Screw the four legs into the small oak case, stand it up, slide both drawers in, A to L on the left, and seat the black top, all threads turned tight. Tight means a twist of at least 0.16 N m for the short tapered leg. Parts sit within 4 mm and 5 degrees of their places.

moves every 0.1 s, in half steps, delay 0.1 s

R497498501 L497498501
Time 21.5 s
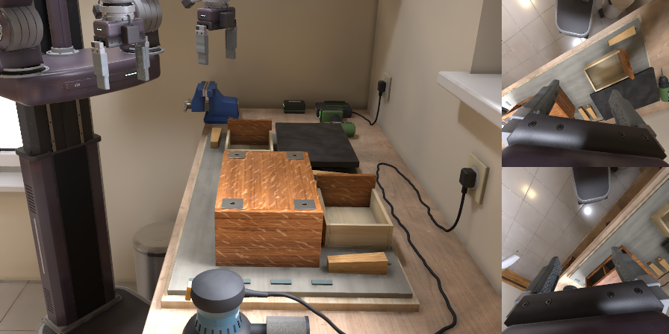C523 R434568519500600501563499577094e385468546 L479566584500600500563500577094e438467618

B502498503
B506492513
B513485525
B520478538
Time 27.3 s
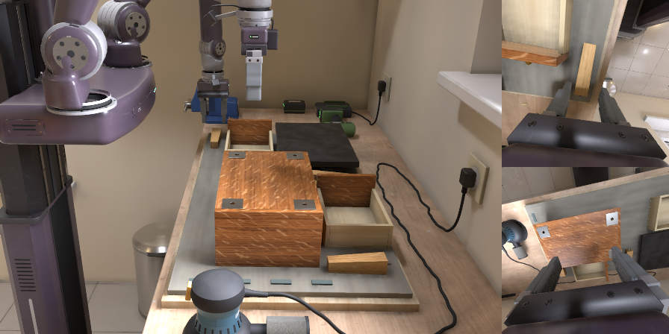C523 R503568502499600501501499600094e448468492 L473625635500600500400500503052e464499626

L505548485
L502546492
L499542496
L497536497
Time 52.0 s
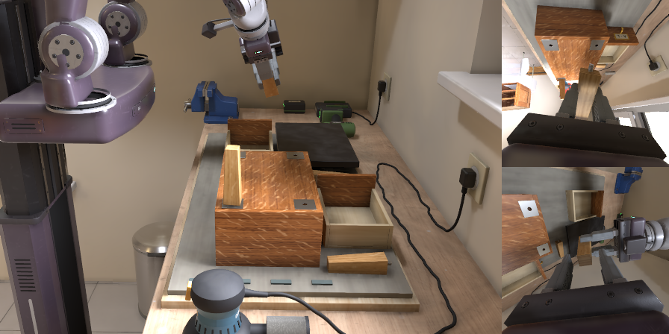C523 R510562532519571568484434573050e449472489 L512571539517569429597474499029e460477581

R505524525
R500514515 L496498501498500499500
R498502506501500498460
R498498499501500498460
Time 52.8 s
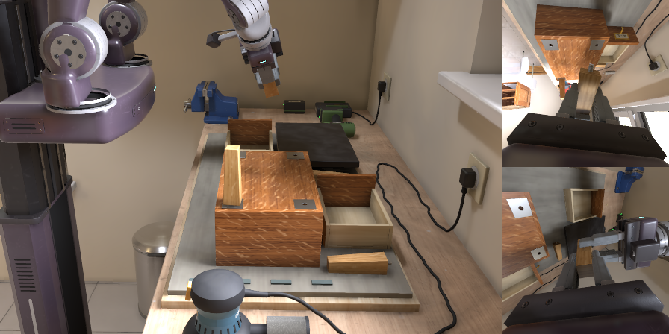C523 R511566536519570569483433573028e452474491 L512571539518568429597474499031e460477582

hold
hold
L497494503
L495480517
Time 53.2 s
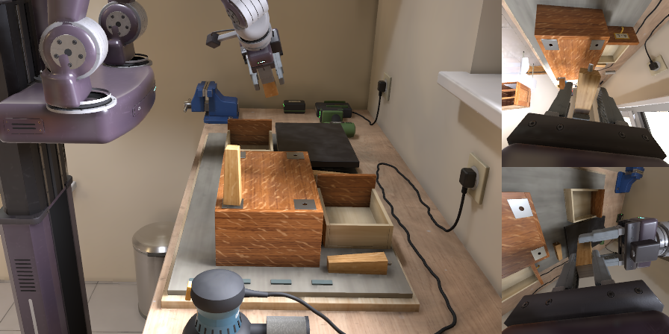C523 R510566536519570569483433573028e452474491 L511571539517568429597474499048e460477582

L491466535501498503500
L491460554503490511500
R499500497498500499500 L502470561504478522500
R505506477491500501500 L525516541510466535500
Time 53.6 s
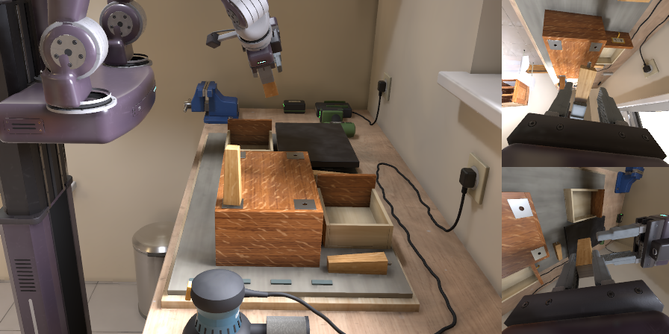C523 R510566535519570569483433573028e452474491 L510564548517570431598480504048e456473584

R512514449482498503500 L548564515518458543504
R521526421471488497500 L558588502523452545500
R527532402464472489500 L561590500524446543500
R527532395458454480500 L559588500523444539500
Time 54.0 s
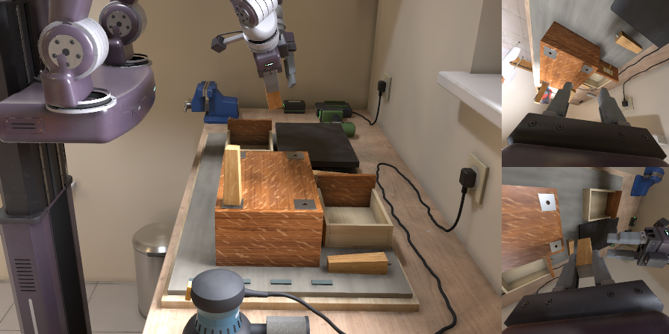C523 R515571521515581556473449581028e456475487 L522580552512585448591511539052e469480582

R523532394454440473500 L556586503525442535500
R522530396454434473500 L555586505526440531500
R523530394454430479500 L556586503526438529500
R525530395457426484500 L556588503526438525500
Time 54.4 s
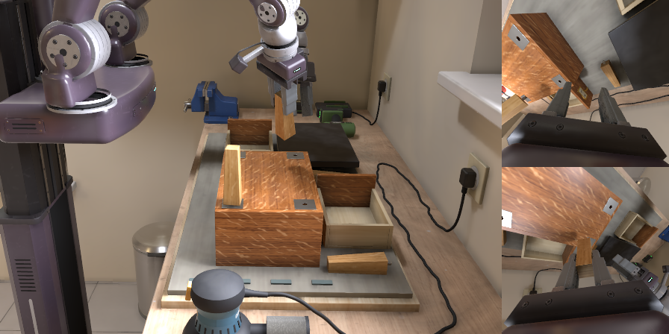C523 R519577501510592537435478573028e460477484 L533596553508594467567520572052e480490578

R527530393459426489500 L558588504527438521500
R525528395460424494500 L558586504528436517500
R523526400461426496500 L554580502529438513500
R518518417469436499500 L541566503525448508500
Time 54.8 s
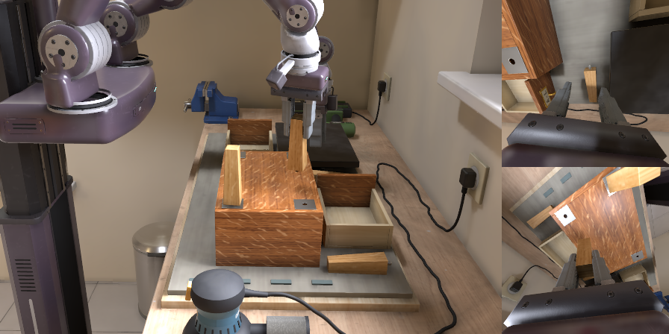C523 R526584476502600510403499524028e469483479 L547616554501600492519508598052e494515568

R510512440479452502500 L529546503518460504500
R503504470489474503500 L514524502509478499500
R499500491496490501500 L502508501503492499500
hold
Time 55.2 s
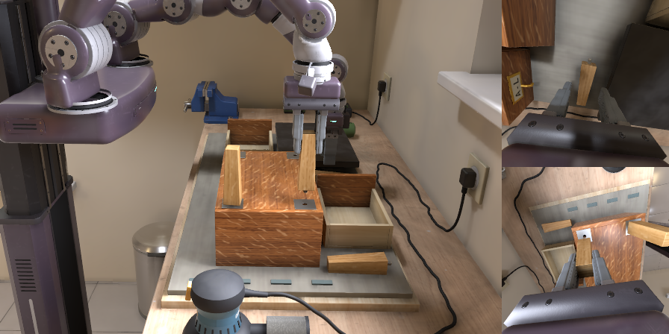C523 R528586468499600500400499501028e472486478 L551623554500600500501500600052e497525566

R497498503
L499498502501500498500
hold
hold
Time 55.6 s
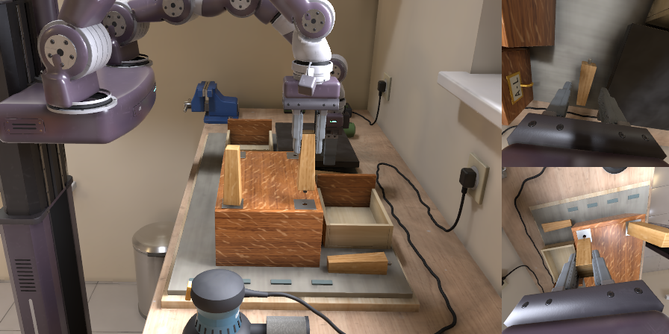C523 R528586468500600500400500501028e472486478 L551623554500600500500500600052e497525566

R497498503
hold
hold
hold
R497510489498498499500 L496520501
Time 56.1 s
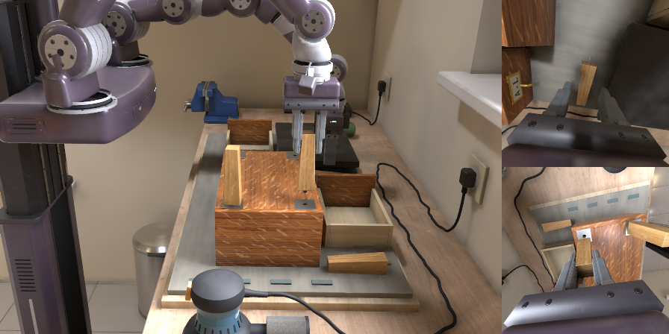C523 R528586469500600500400500501028e472486478 L551623554500600500500500600052e497525566

R498520480497496501500 L496542501499502502500
R498522485 L496552501
R500518494 L497548503
R496518499 L497542503
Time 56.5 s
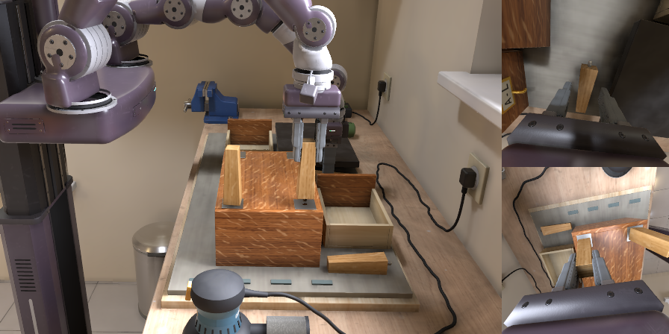C523 R528590466499600499400499499028e474488477 L551630554499600500501500600052e498531565

R496516501 L495536503
R497510503 L496520501
hold
hold
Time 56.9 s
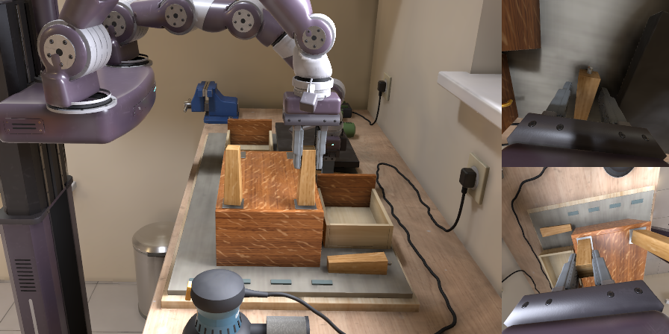C523 R528592465499600499400499499028e475490476 L551638554499600500501500600052e498538565

L499500502498500499460
L499500502498500499460
L499498502500500500460
L499498502500500500471
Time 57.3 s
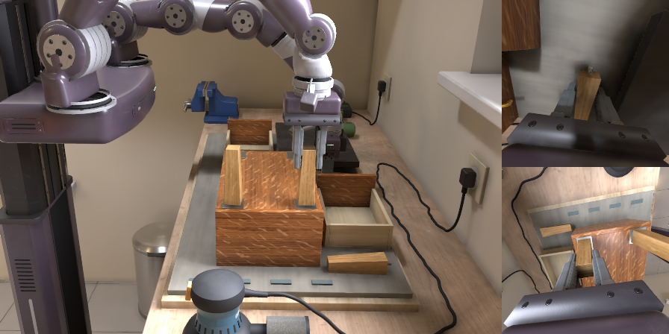C523 R528592465499600499400499499028e475490476 L551638554500600499501501600029e498538566

hold
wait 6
L501498503
hold
hold
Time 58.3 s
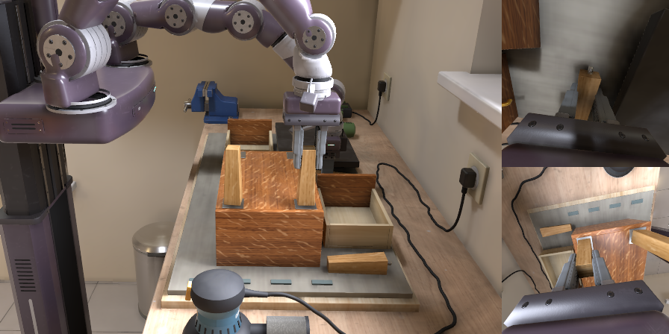C523 R528592465499600499400499499028e475490476 L551638554500600499501501600029e498538566

hold
R497508503500548500500 L498482499
R497508503500596500500 L498464499496502499500
R497508503500614500500 L498444499494510498500
R499508504500616500500 L496432499492522498500
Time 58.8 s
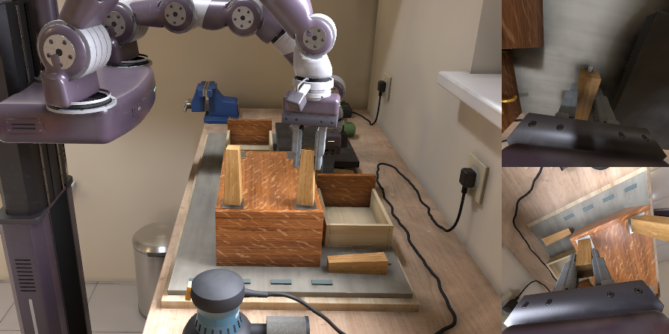C523 R528592465499600499405499532028e475490476 L551635554500600498502502600029e498535566

R499508504501618498500 L489426494489536494500
R499506504501618498500 L480426491485544493500
R499506504501618498500 L470430488482548492500
R499506504501618498500 L463434484478550489500
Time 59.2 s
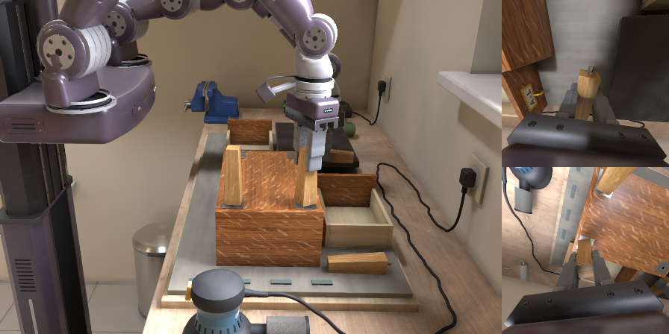C523 R528592465499600501473499596028e475490476 L548618553503599488530510595029e494515569

R499506502501618498500 L455438484478550485500
R499506502501618498500 L453440483476548482500
R499506502501618498500 L453442483477548480500
R499506502501618498500 L453442483478548478500
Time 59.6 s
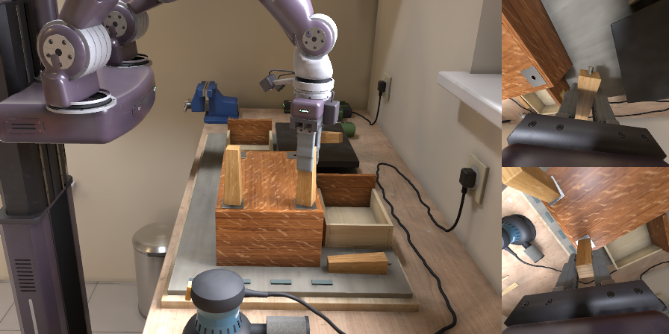C523 R528593465499600501546499589028e475490475 L540607549507596472559518579029e488503572

R499506502499618497500 L453442483478548476500
R499506502499618497500 L452442481479546474500
R500506500499618497500 L454442481479544472500
R498506499499618497500 L454442481480544471500e461460517
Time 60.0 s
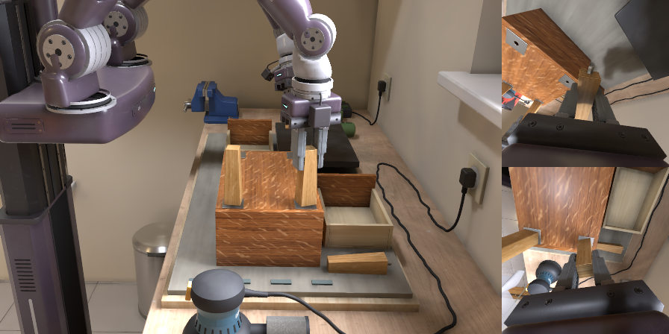C523 R528593465500600501599500512028e475490475 L529593545512587452587514547029e477489577

R498506499499618497500 L454440481481542467500e460462515
R498506499499618497500 L454440481482540465500e458466514
R497506501499618497500 L454444481482540465500e460472515
R497506501499618497500 L457448484484538464500e465476512
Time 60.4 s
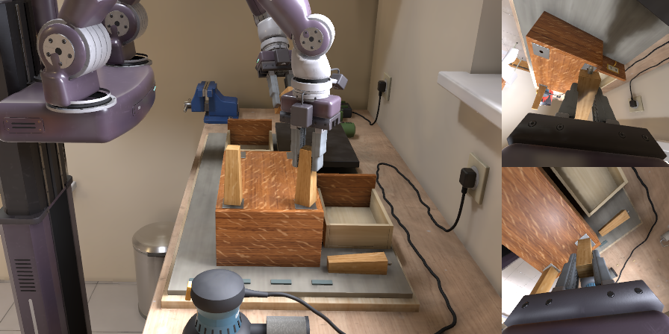C523 R528593465501600501580500440028e475490476 L520582542515578439598497521029e470483579

R497506501499618497500 L468458488487530469500
R497506501498610499500 L478470491491522476500
R497506501498570499500 L489484496495514488500
R497506501498526499519 L496494499
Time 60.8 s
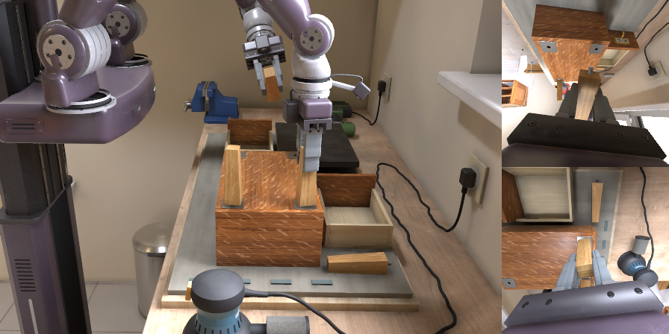C523 R528593465501600499509499400028e475490476 L513574539517568428597476501029e463479581

L498500499500500500500
hold
hold
hold
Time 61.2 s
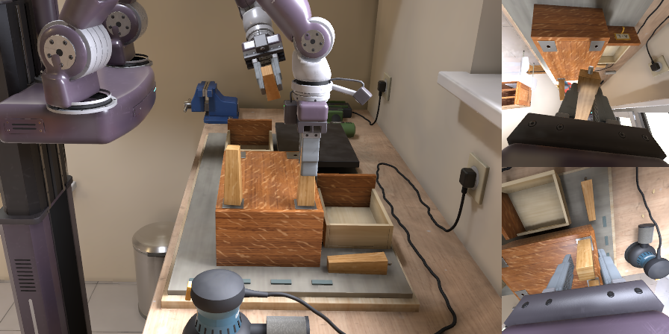C523 R528594465500600499497499400047e475490476 L513573538517567428597474499029e463479581

R496496501
L497498501
hold
hold
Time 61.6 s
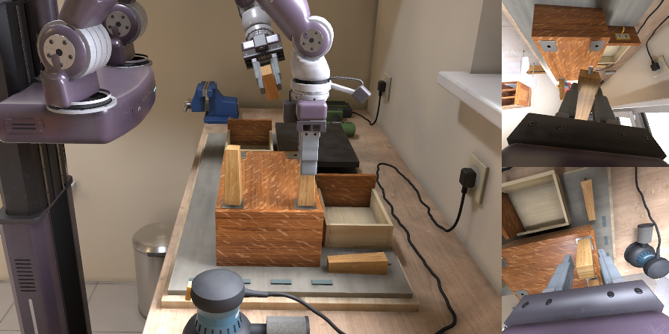C523 R528593465501600499497499400047e475490476 L513573538517567428597474499029e463479581

R497476501500480500500
R496452501500454500500
R496428501499430502500
R495414503501414503503
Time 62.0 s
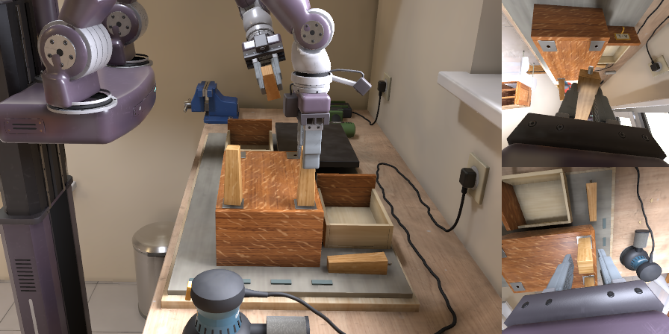C523 R528587465501600499520499402047e471486477 L513573538517567428597475499029e463479581

R493416517506404500500
R487430534512402495500
R480454557518404491500
R474474576526404485500
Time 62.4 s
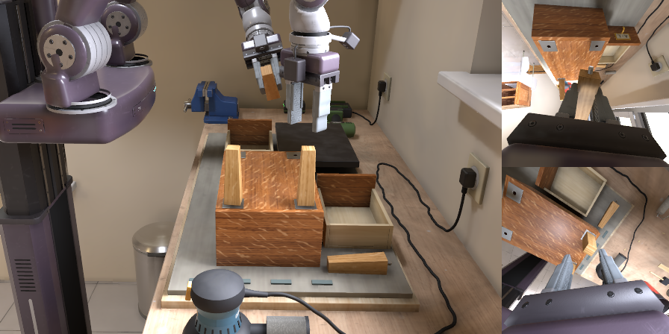C523 R527572468502600504573501431050e465480478 L513573538517567428597475499029e463479581

R471482585528404479500
R470482587527404473500
R470482587527406469500
R471482585526408464500
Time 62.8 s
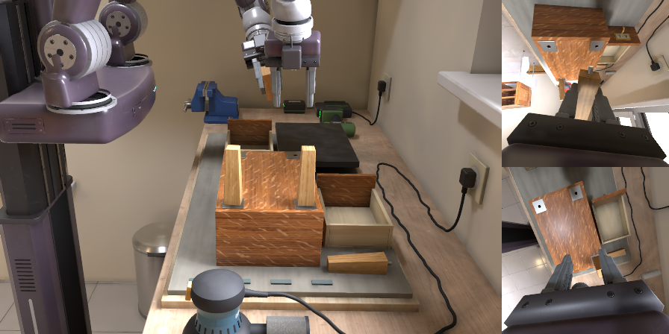C523 R521567485508597524600493495050e457475481 L513573539517567428597475499029e463479581

R471482585524410457500
R471480585522412450500e474490509
R469480585521414446500e476492509
R469480585521418441500e480494510
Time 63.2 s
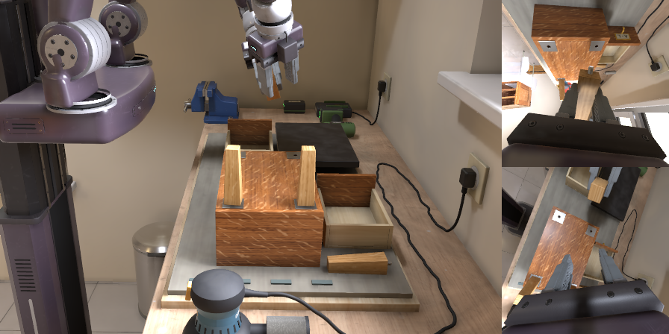C523 R515563505513586549569456558050e450472484 L513573539517567428597475499029e463479581

R472480583518422436500
R473478578517428434500
R476482562512440443500
R482488543508458456500
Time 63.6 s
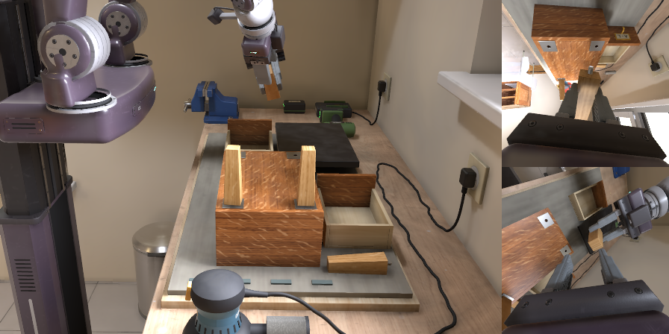C523 R510559520517574565511433573050e446472486 L513573539517567428597475499029e463479581

R490494524506478475500
hold
hold
hold
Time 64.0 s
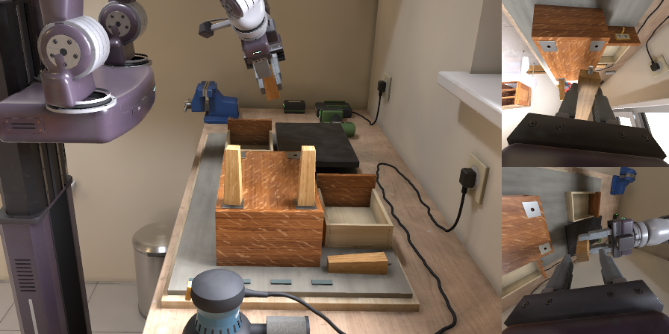C523 R508558526519567571482431570050e445473486 L513573539517567428597475499029e463479581

R496498499
hold
R496498499
R496498499500498500500
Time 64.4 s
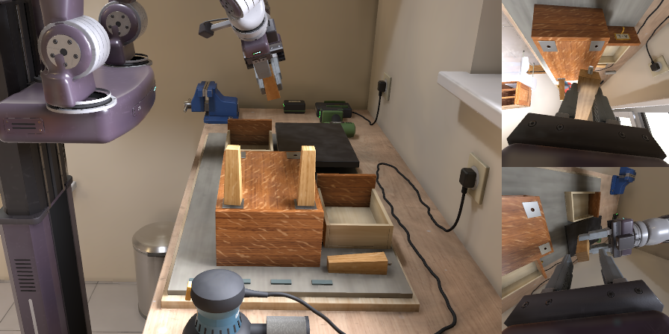C523 R508558526519567572483431570050e444473486 L513573539517567428597474499029e463479581

R496498499
hold
hold
R503512509
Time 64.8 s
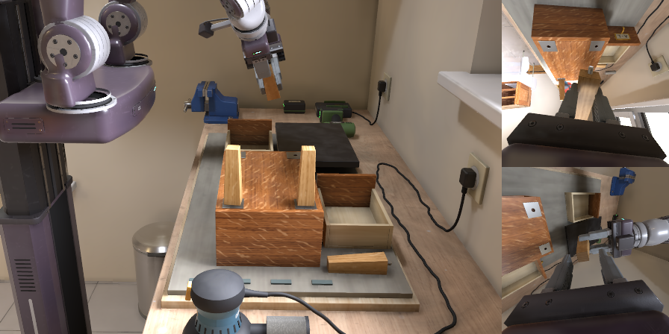C523 R508558526518567572482431570050e445473486 L513573539517567428597475499029e463479581

R511528518499502502500
R513534525
R511532531500500500500
R507526530
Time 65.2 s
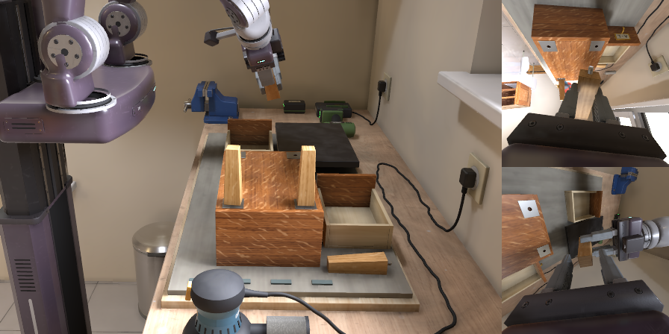C523 R511565531518568571483431570050e451476488 L513573539517567428597475499029e463479581

R503520524
R500512515
R496502505501500498460
R497498501500500500460
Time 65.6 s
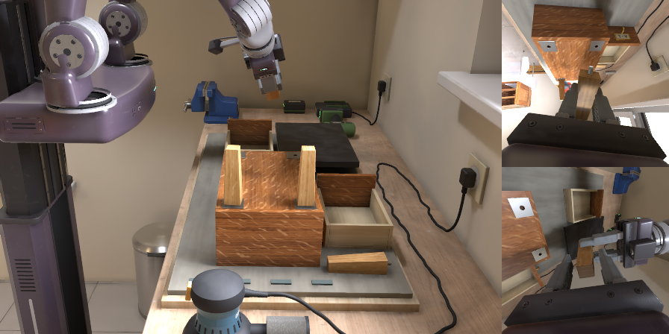C523 R511568534518568571483431570049e453478489 L513573539517567428597474499029e463479581

R498498499500500500465
hold
L498498499501500498519
hold
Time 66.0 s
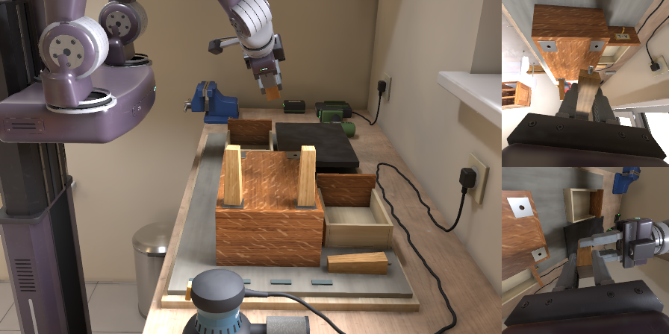C523 R511568534518568571483431570028e453478489 L513573539517567428597475499031e463479581

hold
hold
L497498501
L495490509
L493480521499498502500
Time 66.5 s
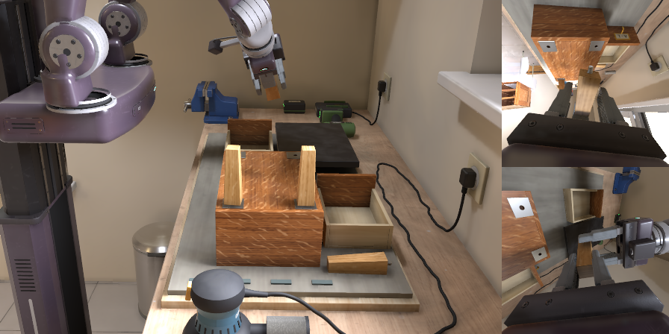C523 R511568534518568571483431570028e453478489 L513573539517567428597474499048e463479581

L490468532496488513500
L489460541493476527500
R494502500497500501500 L487458548493462542500
R490506497492498499500 L486464552494452553500
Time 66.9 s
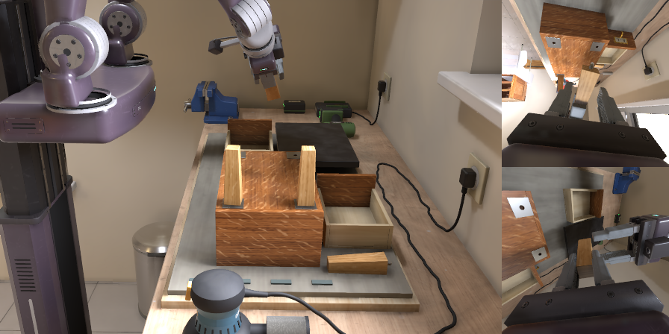C523 R511568534518568571483431570028e453478489 L511567545517567428598484508048e459475585

R487510496484488491500 L486480552499446556500
R482512496478474478500 L486496550505444558500
R481514494473458466500 L487504548509442557500
R481514494469444459500 L487508546512438554500
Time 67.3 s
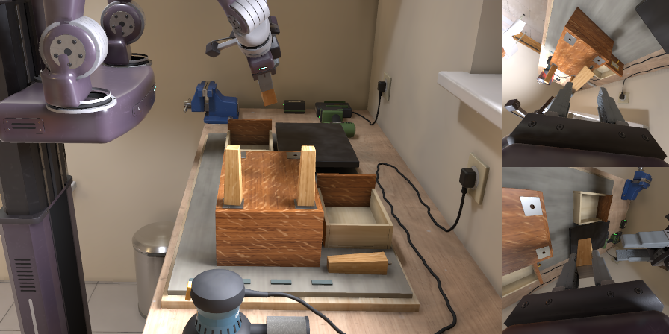C523 R509570534516574565471440575028e451477491 L509563556516573434587522545048e453471588

R479516493467438458500 L487508546513436552500
R479516493466434460500 L487508548513434550500
R479516493468432463500 L487508548515434547500
R479516493469432465500 L487508546513432544500
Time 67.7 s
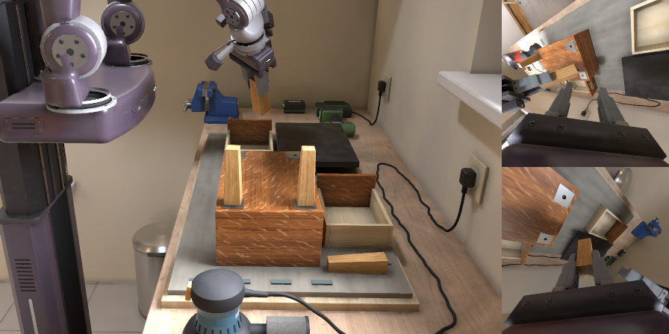C523 R505574533513584553426473561028e448476493 L506565566513584448544543579048e450469588

R479516493470432468500 L487508546515430540500
R479514493471430472500 L486506546516428536500
R479514493472428475500 L485506548516426535500
R479514493472426476500e502496513 L487506548518426531500e498500499
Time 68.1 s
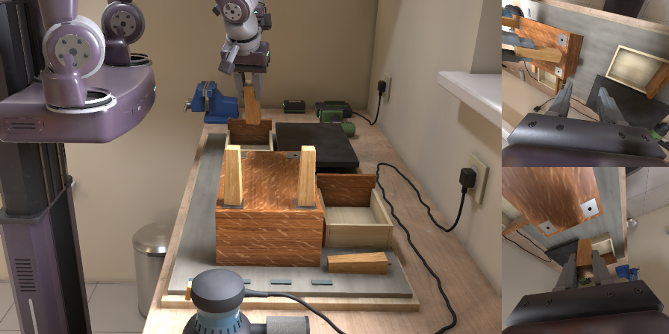C523 R501578531510591540402503517028e446476495 L504567577509592463486538591048e448468588

R479514493473424479500 L487506548519426527500
R479514493474424481500 L487506546519424525500
R479514493475424486500 L487506546521422521500
R480514491475424488500 L487504546522422517500
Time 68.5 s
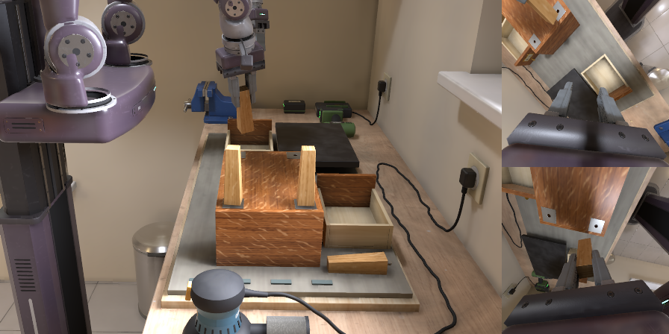C523 R497581530506596526410517459028e446476498 L501568587505598479432519571048e448468588

R480514491475422492500 L487504542519422514500
R479512493477422495500 L488504538517424512500
R481510494480422498500 L490502531515436507500
R483510493484424499500 L494500519511452504500
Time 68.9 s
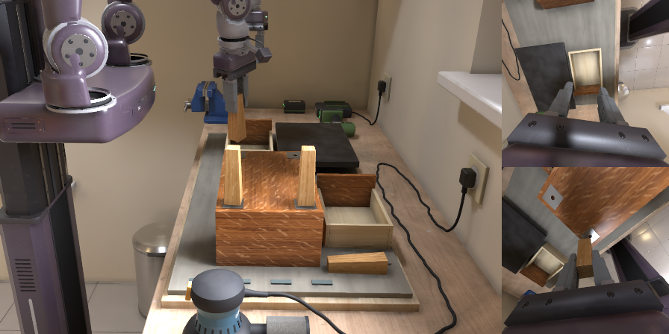C523 R493584529502599510450510414028e447477501 L499570597501600495403502524048e448468588

R487508494487436500500 L495500509506474502500
R489504494492452499500
R492500498496474501500
hold
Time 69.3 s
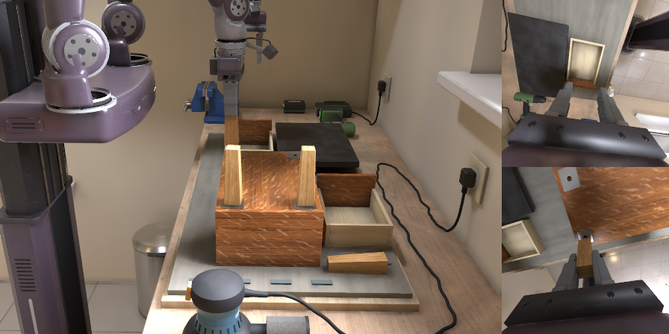C523 R490586528500600500495500400028e448478504 L499570600500600500400500501048e448468588

R498498499
hold
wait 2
L497498497
L495498494
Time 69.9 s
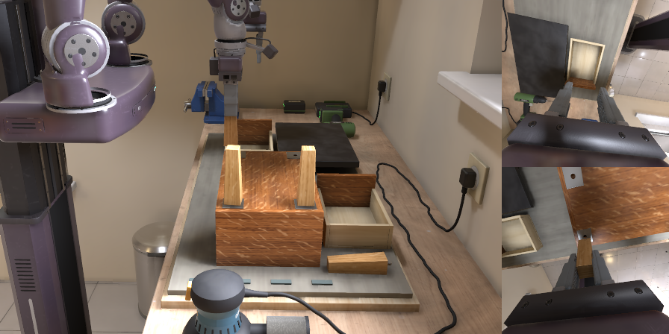C523 R490586528500600500499500400028e448478504 L499570599500600500400500502048e448468588

hold
hold
hold
R512506495500498500500
R525514495501496503500
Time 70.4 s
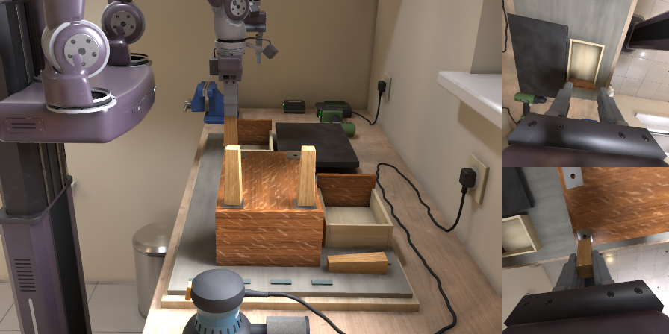C523 R490586528500600500499500400028e448478504 L498570599500600500400500502048e448468588

R520518496
R509518499
R501518498
R496516499
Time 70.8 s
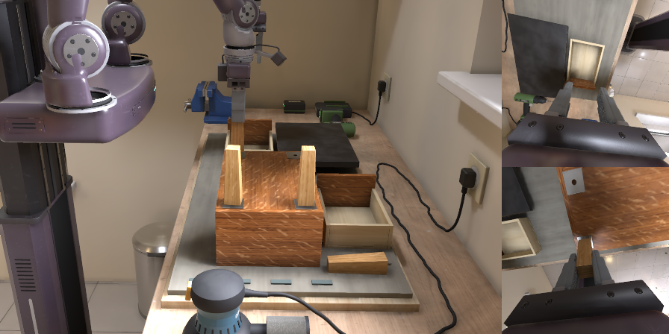C523 R494590528498600500500500400028e453481505 L499570599500600500400500502048e448468588

R496508499
hold
hold
R497506497500548500500
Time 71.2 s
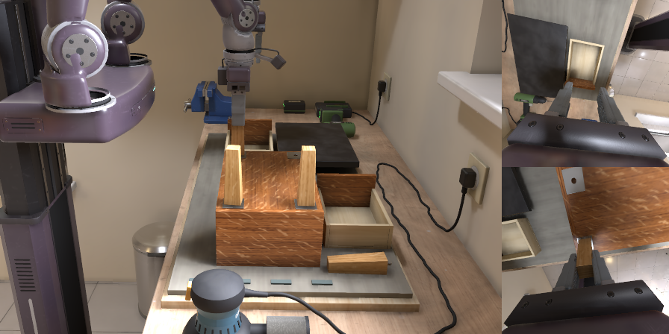C523 R494592528499600500500500400028e454482506 L498570599500600500400500502048e448468588

R497506497500594500500
R495506496500612500500
R495506496500614500500
R493506496500616500500
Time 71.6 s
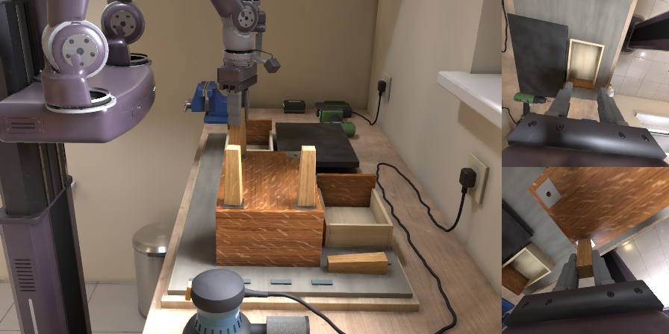C523 R494592527499600501440500420028e454481505 L498570599500600500400500502048e448468588

R492506498501616498500
R492506498501614498500
R490506497500614500500
R490506499500616500500
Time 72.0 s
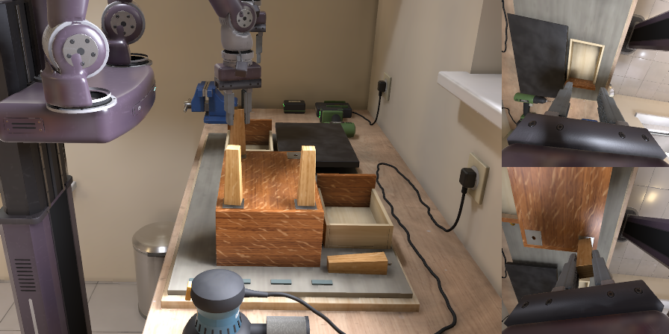C523 R494592527500600501402500481028e453481505 L498570599500600500400500502048e448468588

R492506499500616500500
R491506501502614501500
R491506501502614501500
R491506503500616500500
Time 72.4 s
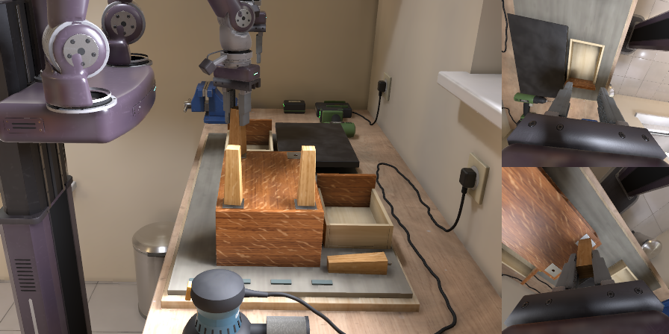C523 R494592527501600501427500569028e453481505 L498570599500600500400500502048e448468588

R492506504500616500500
R492504504501614498500
R494504505501614498500
R494504505501614498500
